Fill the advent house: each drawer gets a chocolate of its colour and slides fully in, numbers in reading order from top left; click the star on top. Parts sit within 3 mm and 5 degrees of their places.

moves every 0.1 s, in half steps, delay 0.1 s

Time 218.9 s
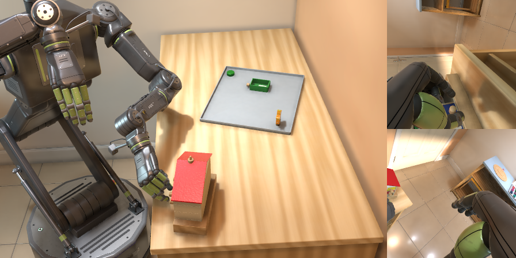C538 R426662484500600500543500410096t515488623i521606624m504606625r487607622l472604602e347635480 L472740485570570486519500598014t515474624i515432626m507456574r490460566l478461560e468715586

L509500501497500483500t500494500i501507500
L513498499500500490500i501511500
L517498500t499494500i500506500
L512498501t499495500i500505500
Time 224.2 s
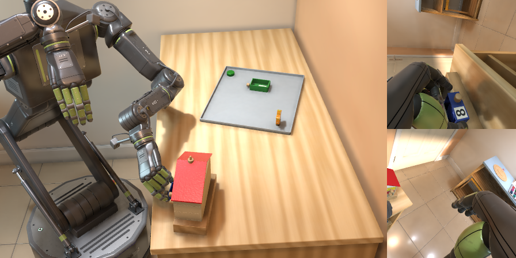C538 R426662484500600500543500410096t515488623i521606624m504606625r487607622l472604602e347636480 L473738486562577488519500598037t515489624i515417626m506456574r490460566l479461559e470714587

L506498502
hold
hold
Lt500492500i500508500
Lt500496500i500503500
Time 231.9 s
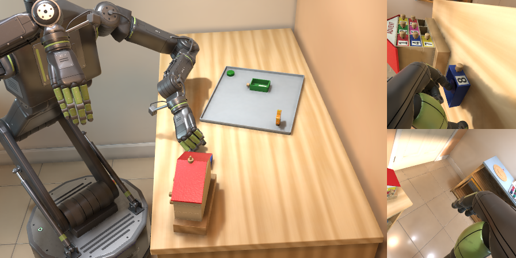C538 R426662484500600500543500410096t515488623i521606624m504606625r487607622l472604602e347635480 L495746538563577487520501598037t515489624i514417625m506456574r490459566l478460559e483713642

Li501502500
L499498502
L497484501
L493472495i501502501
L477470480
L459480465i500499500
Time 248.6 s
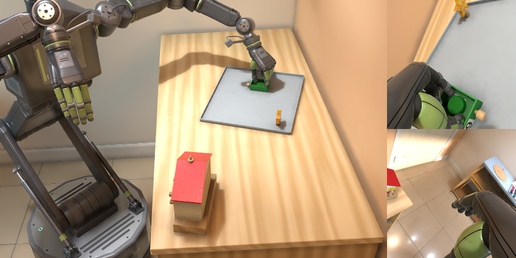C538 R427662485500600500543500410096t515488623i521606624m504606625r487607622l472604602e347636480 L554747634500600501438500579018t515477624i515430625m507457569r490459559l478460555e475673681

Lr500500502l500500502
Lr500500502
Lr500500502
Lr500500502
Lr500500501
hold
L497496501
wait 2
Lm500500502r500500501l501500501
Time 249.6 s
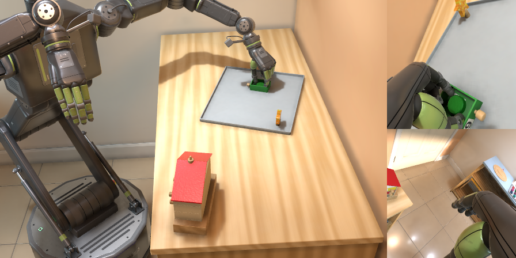C538 R427662485500600500543500410096t515488623i521606624m504606625r487607622l472604602e347636480 L554747635500600501438500579019t515477624i515429625m507457571r490460563l478460557e475673681

Lr500500502
L497484501m500500502r500500502l500500502
L496462499m500500502r500500502
L493456500500510493500t500512500i500489500l500500501
L486468503501526481500r500500501
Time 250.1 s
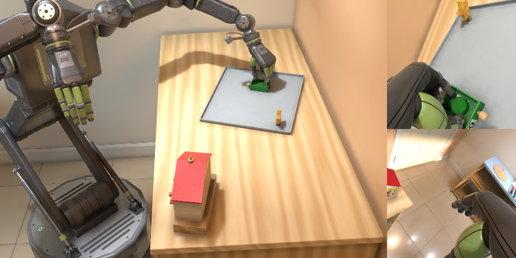C538 R427662485500600500543500410096t515488623i521606624m504606625r487607622l472604602e347636480 L553742635502600501440501580023t515480624i515426625m507457573r490460565l478461559e474671683

L481482504503540471500l501500501
L481492504507546466500m500500501
L481496504506548463500
L479498505506550463500
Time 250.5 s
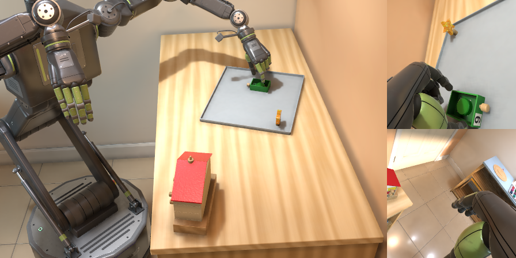C538 R426662485500600500543500410096t515488623i521606624m504606625r487607622l472604602e347636480 L551739635526597499470509595036t515489624i515418625m507457574r490460566l479461560e470667687

L478498507506550463500
L478500507507550461500
L479500505506550463500
L483500508508548464500e487512513
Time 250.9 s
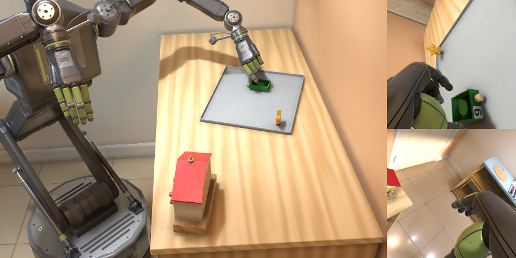C538 R426662485500600500543500410096t515488623i521606624m504606625r487607622l472604602e347636480 L547739637550586489509507599036t515489624i515418625m507457574r490460566l479461560e466666690

L485500507506540470500e487518513
L488500504503530478500e492518509
L491500503502518487500e493514507
hold
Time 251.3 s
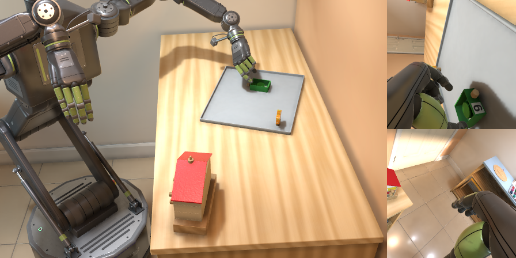C538 R427662485500600500543500410096t515488623i521606624m504606625r487607622l472604602e347636480 L545740637560577479532501595036t515489624i515418625m507457574r490460566l479461560e463669692

hold
hold
L506512499503502499500
L509528497503504499500t500494500i500506500
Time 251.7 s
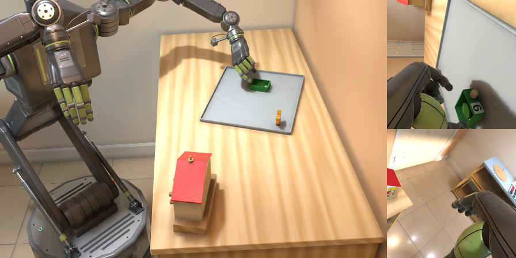C538 R426662485500600500543500410096t515488623i521606624m504606625r487607622l472604602e347636480 L546741637561577479533500594036t515489624i515418625m507457574r490460566l479461560e464670692

Re500500500 L508534496i500510500e518520488
L501530498t500494500i500505500e508516491
L500516500t500501500i500501500e506508495
Lt502491500i501509499m500500499r500500499l500500499e505502496
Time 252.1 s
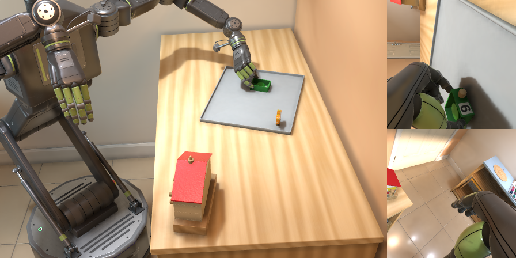C538 R426662485500600500543500410096t515488623i521606624m504606625r487607622l472604602e347636480 L547747637560577478534500594031t514486624i515422625m507457574r490460566l479461560e467673690

Lt502482498i502518497m500500497r500500497l500500497
Lt503476495i503524494
Lm500500497r500500497l501500497
Lt502476495i503524494m500500497r500500497
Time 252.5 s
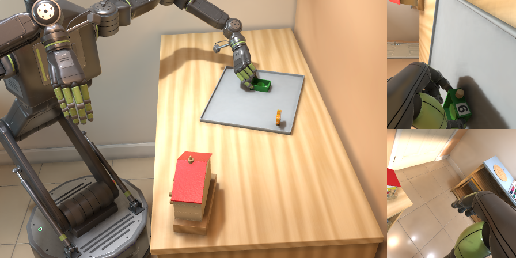C538 R426662485500600500543500410096t515488623i521606624m504606625r487607622l472604602e347636480 L547747637560577479534499594028t515484624i515425625m507457571r490460562l479460556e467673689

L498494499m500500497l501499498
L497478501m500500497r500500497l500500498
L493460495
L479450474m500500497r500499497l500500498
L463452451
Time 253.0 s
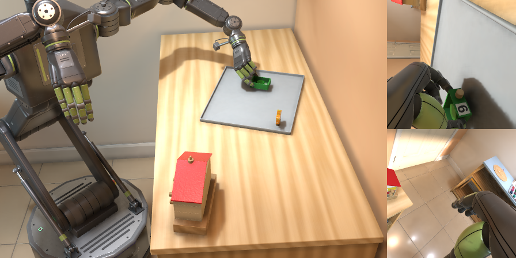C538 R427662485499600500543500410096t515488623i521606624m504606625r487607622l472604602e347636480 L546742636560577479534499594028t515484624i515425625m507457567r490460559l479460554e464671692

L451468433500498500500m500500497r500499498l500499498
L443486424
L443496424498498499500
L448498431498498499500m500499499r499499499l500499499
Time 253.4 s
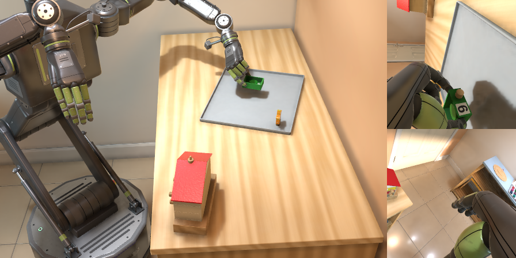C538 R426662485500600500543500410096t515488623i521606624m504606625r487607622l472604602e347636480 L536737622561577479533499594028t515484624i515425625m507457564r490459557l478459552e461668694

L455498438
L460498446500498500500
L465498452
L467498456
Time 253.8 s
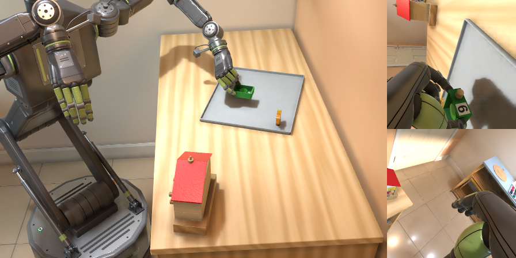C538 R426662485500600500543500410096t515488623i521606624m504606625r487607622l472604602e347636480 L526737609561577480531500595028t515484624i515425625m507456563r490458556l478458551e463666692

L469496460
L472498464500498500500
L473498465
L473498465
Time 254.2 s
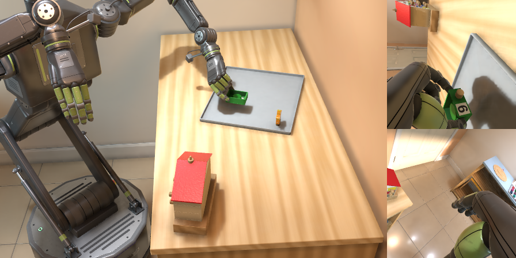C538 R426662485500600500543500410096t515488623i521606624m504606625r487607622l472604602e347636480 L520737601561577480531500595028t515484624i515425625m507456563r490458556l478458551e466664689

L473498465
L475498466498498499500
L474496468
L474496468501498498500
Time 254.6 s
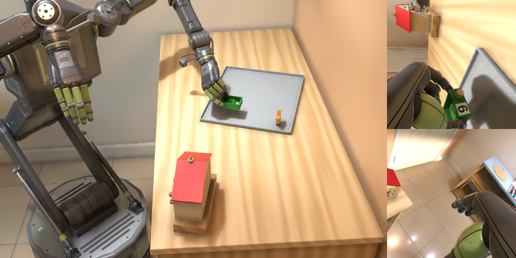C538 R427662485500600500543500410096t515488623i521606624m504606625r487607622l472604602e347636480 L515737593562576480530500595028t515484624i515425625m507456563r490458556l478458551e469666688

L473498465501498498500
L472498464
L469498460500498500500
L469498457
